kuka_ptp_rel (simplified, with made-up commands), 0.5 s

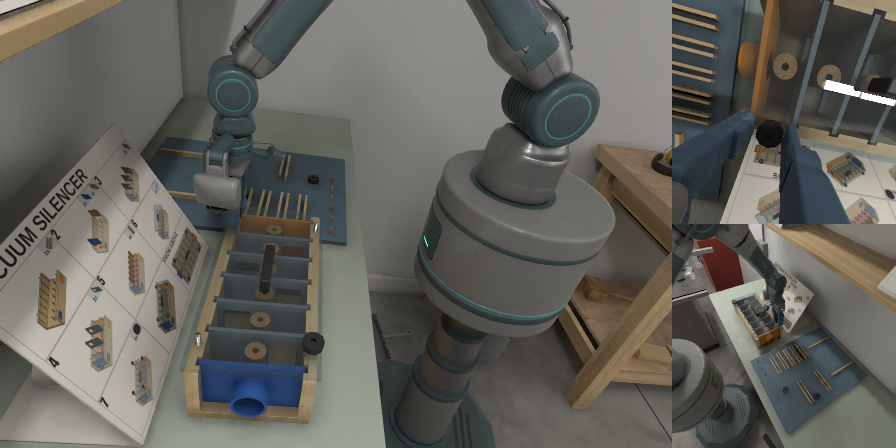R joints -18 42 102 0 35 14, 561 175 128, 1 0 -100, -7 100 0, 38. Torso joints 320. Base. Camera 353 820 621, 2 -81 -58, -98 -12 14

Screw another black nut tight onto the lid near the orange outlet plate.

PTP_REL {A1 0.87, A2 -1.42, A3 3.36, A4 0.47, A5 -1.94, A6 -64.22}
